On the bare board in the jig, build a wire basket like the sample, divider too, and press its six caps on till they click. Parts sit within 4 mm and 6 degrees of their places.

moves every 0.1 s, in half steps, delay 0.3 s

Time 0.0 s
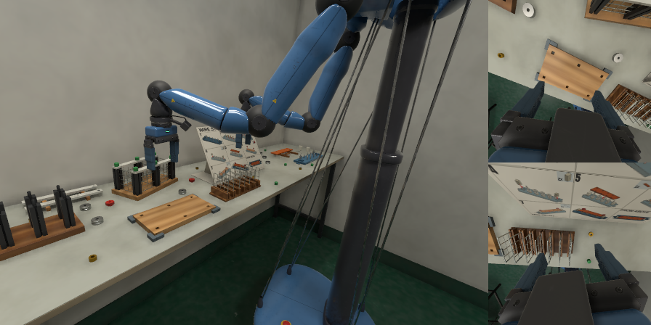C517 R502563521500600500542500591094e579527514 L435563429500600500543500590094e513519420

hold
B500502499
B500506497
B500511494
B500517490
B500522487
B500528485
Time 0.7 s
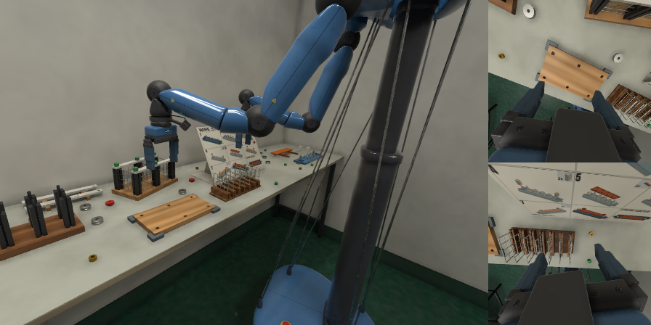C517 R502563520500600500543500590094e578527513 L434562429500600500544500590094e512519419

B500533482
L499500498 B500537479
B500540477
B500545475
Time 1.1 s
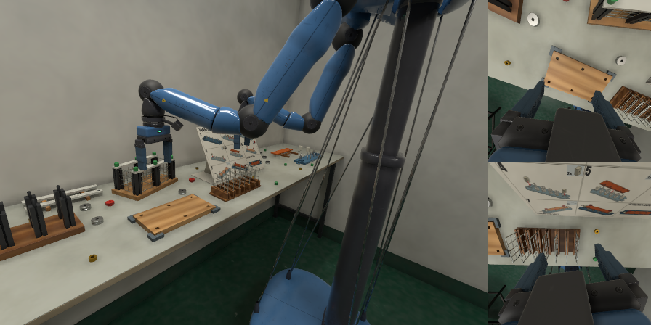C517 R501563515500600500546500589094e577527505 L430563427500600500547500588094e507519414

B500549473
B500551471
B501554469
B501556468
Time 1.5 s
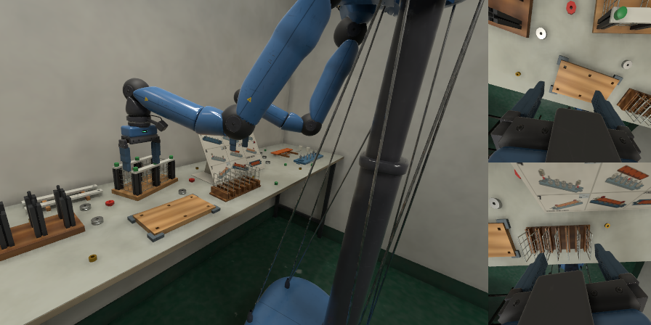C517 R497563504500600500553500585094e572527491 L419562422500600500554500584094e496519404

B501557468
B501558468
B501559467
B500558467
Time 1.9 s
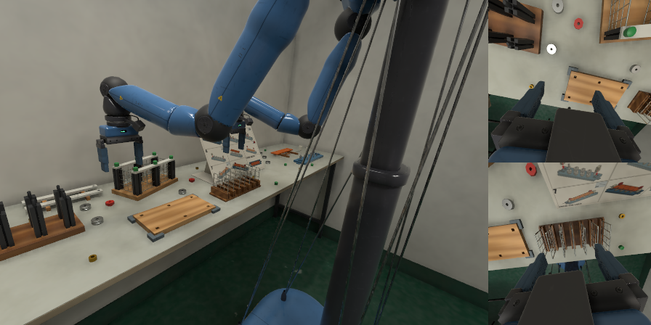C517 R492563493500600500560500580094e565527471 L407563418500600500561500580094e481519393

B500557468
B501556468
B501554469
R501500502 B500551471
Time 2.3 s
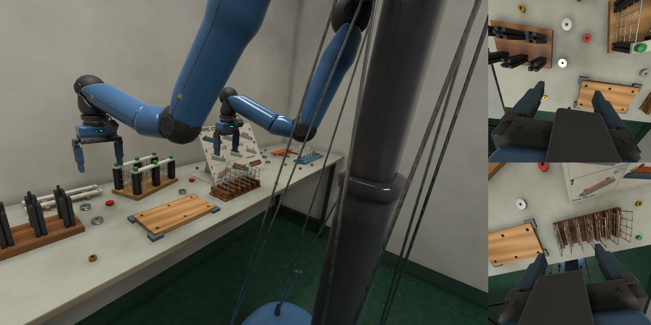C517 R483563479500600500569500573094e555527452 L391563414500600500569500572094e464519382

B500548473
B501546475
B500542477
B500537479
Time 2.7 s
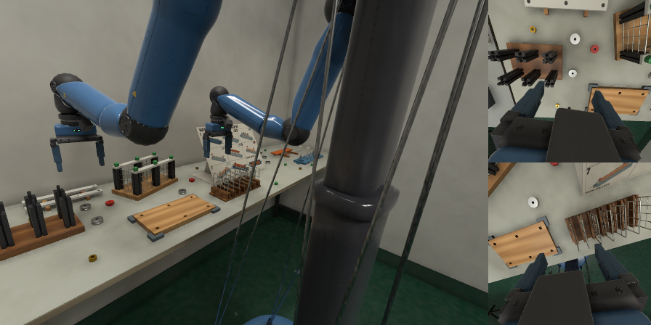C517 R476563470500600500574500567094e544527434 L378563412500600500575500566094e447519373

B500532481
B500528484
B499523487
B500517490
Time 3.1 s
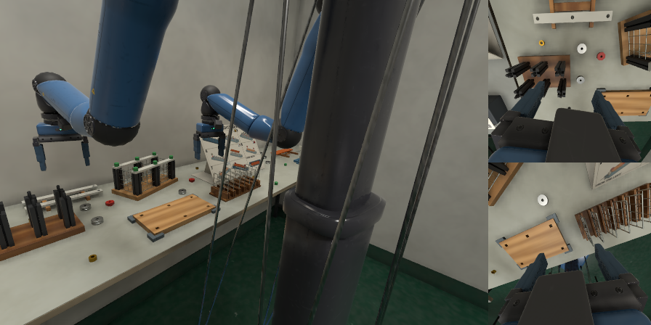C517 R468563461500600500579500561094e534527422 L366563411500600500580500560094e433519368

B500512493
B500506497
hold
hold
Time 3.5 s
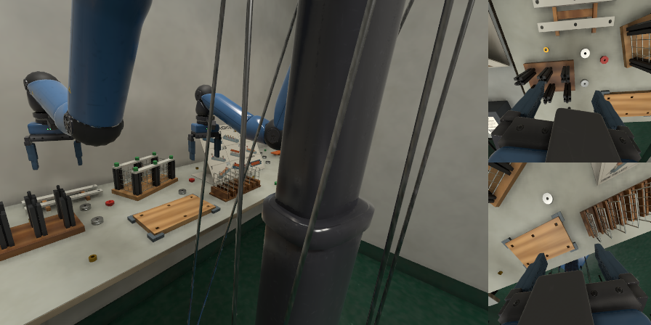C517 R465563458500600500582500558094e528527415 L361563412500600500582500557094e425519365

hold
hold
hold
hold
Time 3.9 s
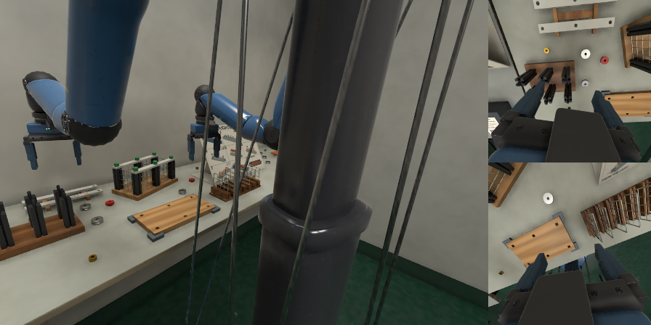C517 R465563458500600500582500557094e528527414 L361563412500600500582500557094e423519365

L498508494500494500460
L498516492500486500460
L497526488500478500460
L494532485500474500500
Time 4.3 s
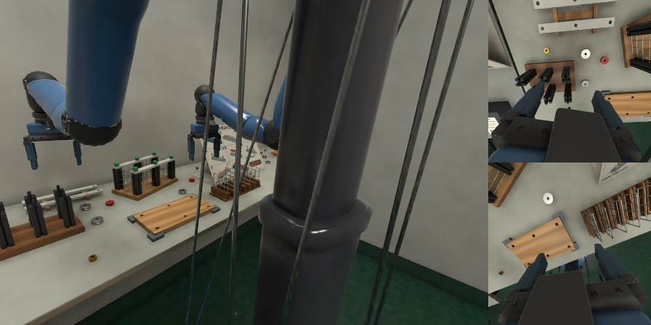C517 R464563457500600500582500558094e528527414 L361563412500600500582500557094e424519365

L494530485500478500460
L495522489500482500469
L498518492500488500500
L498514494501492502500
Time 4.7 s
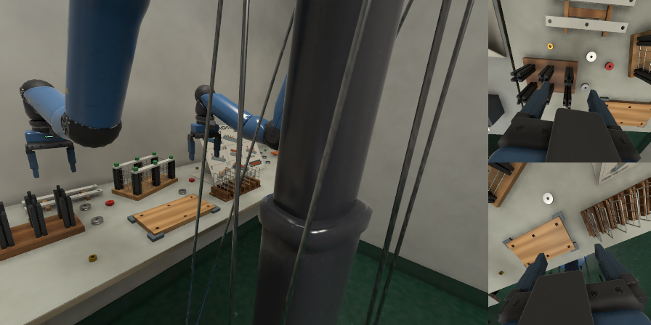C517 R465563458500600500582500558094e528527414 L359569409500600500571500570068e424520363

L499510498
L500506500500498500500
hold
hold
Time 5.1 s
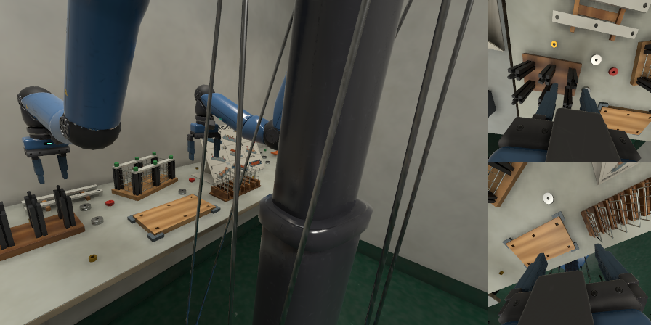C517 R465563457500600500582500558094e528527414 L359573407500600500565500576045e425520362

L500500500
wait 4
L502502499
L502506501
L505514503
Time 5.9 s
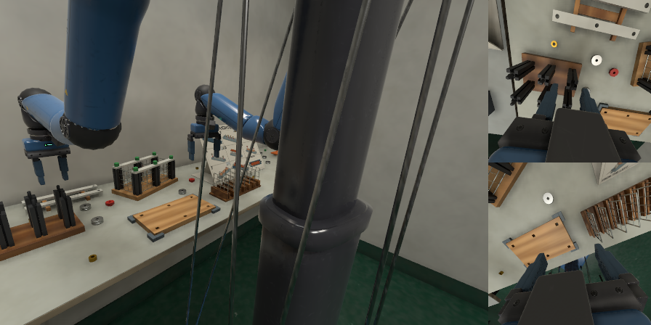C517 R465563457500600500582500558094e528527414 L359574408500600500565500576045e425520362

L505520505
L505530503
L504538501
L502546501
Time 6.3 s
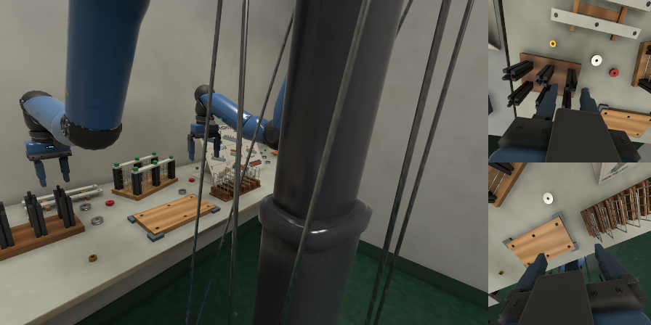C517 R465563457500600500582500558094e528527414 L360576408500600500565500576045e425521362

L500550500
L500548500
L500544500
L500532500
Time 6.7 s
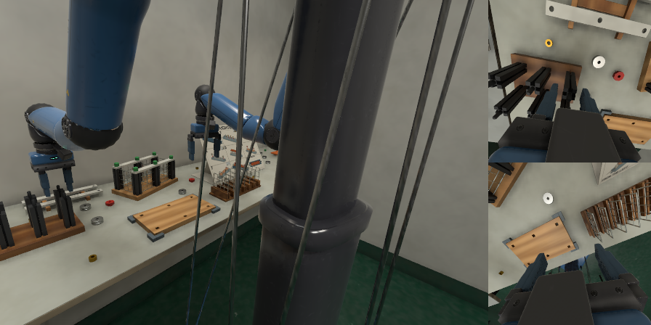C517 R465563457500600500582500558094e528527414 L360585409500600500565500576045e425521362

L500518500500500500460
L500508500500500500460
L502504499500500500460
hold
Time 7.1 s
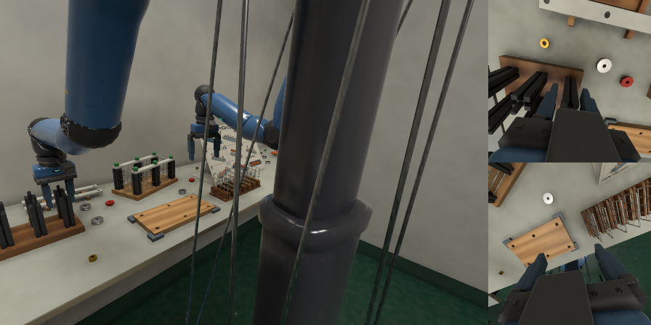C517 R465563457500600500582500558094e528527414 L360594408500600500565500576045e424520363

L500500500500500500462
hold
hold
hold
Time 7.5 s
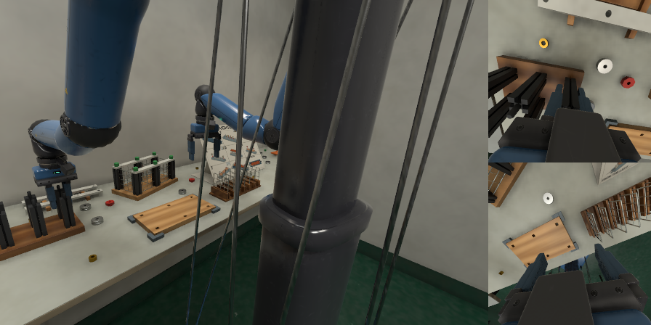C517 R465563457500600500582500558094e528527414 L360595408500600500565500576028e424520363

hold
L500480500
L500456500
L500426500
L502402499
L508396500500500500500
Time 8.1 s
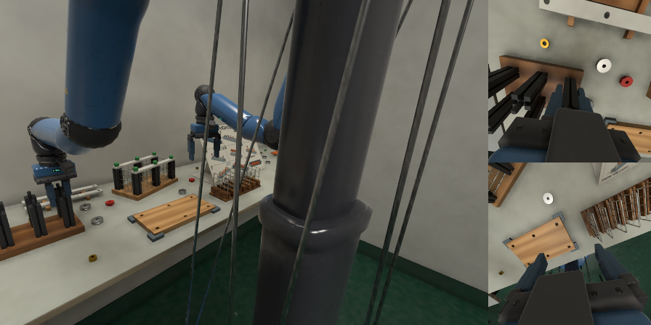C517 R465563457500600500582500558094e528527414 L360592409500600500565500576027e424520363

L519404501
L537424507
L556446510
L580468514
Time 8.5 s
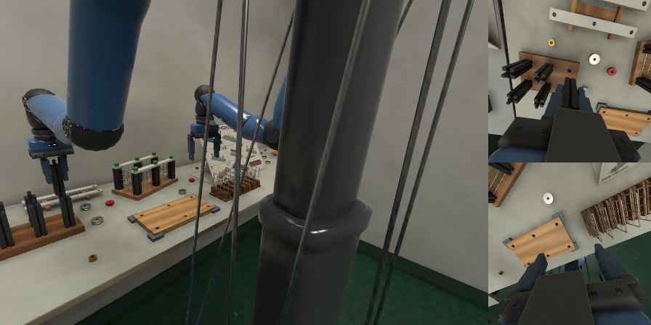C517 R465563457500600500582500558094e528527414 L361571409499600500565500576027e426521362

L599484515
L608494517502500501500
L610500518
L608502519504500501500
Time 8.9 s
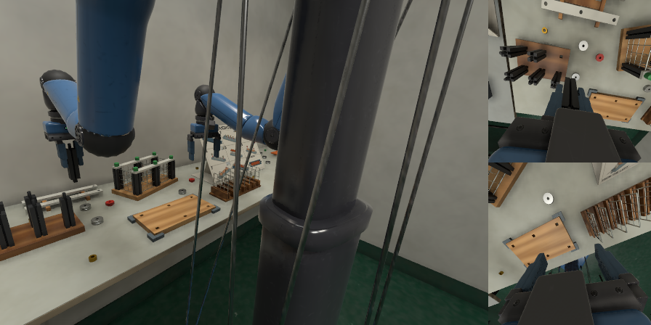C517 R464563457500600500582500558094e528527414 L375561411499600500565500576027e432523361

L607504519
L597514515
L584526513497500497500
L565540510495500495500
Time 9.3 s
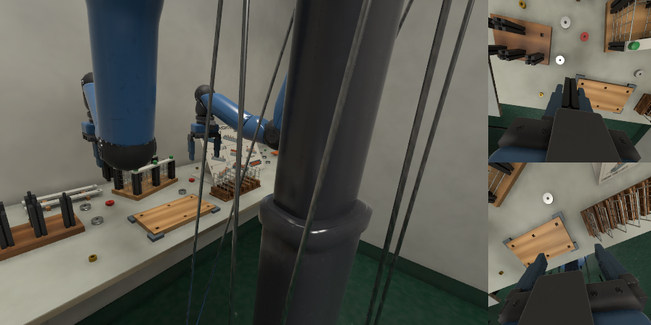C517 R465563457500600500582500558094e528527414 L399560415498600502565500576027e445528355

L545554507
L526568503
L513572501
L504558501
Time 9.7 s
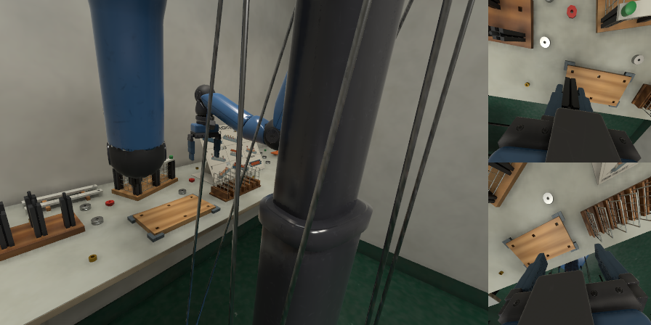C517 R465563457500600500582500558094e528527414 L416567418499600500565501576027e452529350

L502538499
L500516500
hold
hold
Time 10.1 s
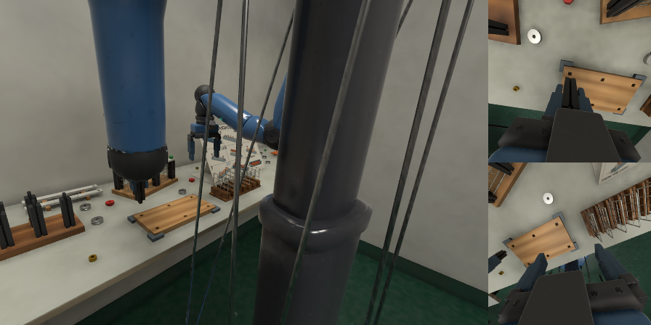C517 R465563457500600500582500558094e528527414 L418580418500600500565500576027e454530347

hold
L500500500
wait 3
L500504500
L500512500
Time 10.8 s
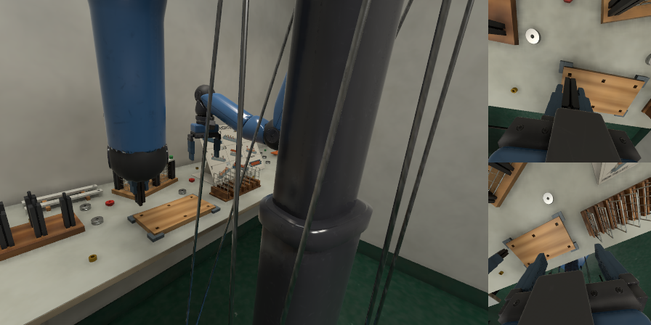C517 R465563457500600500582500558094e528527414 L418583418500600500565500576027e454530347

L502524499
L501532498
L501532498
L500528500
L500524500
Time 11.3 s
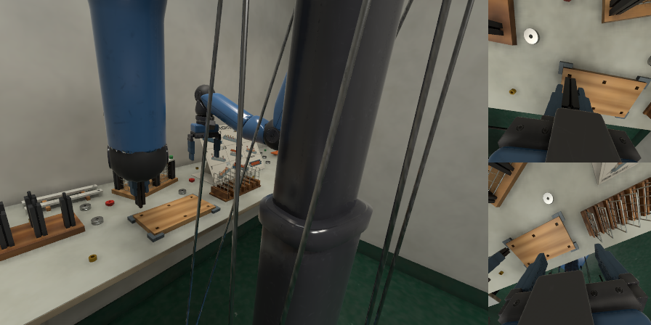C517 R465563457500600500582500558094e528527414 L419586418500600500565500576027e454530347

L500518500
L502514499
L500512500
L500510500
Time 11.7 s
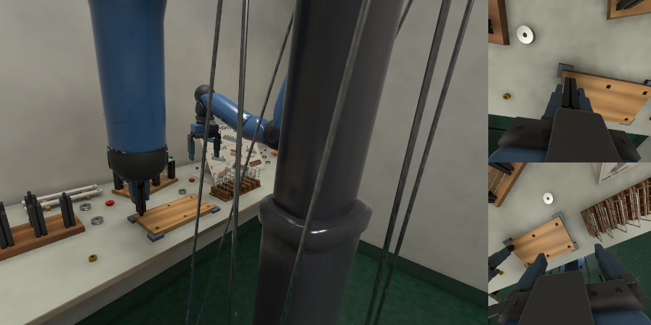C517 R465563457500600500582500558094e528527414 L419592418500600500565500576027e454530347

L500506500
hold
hold
L500502500500500500517
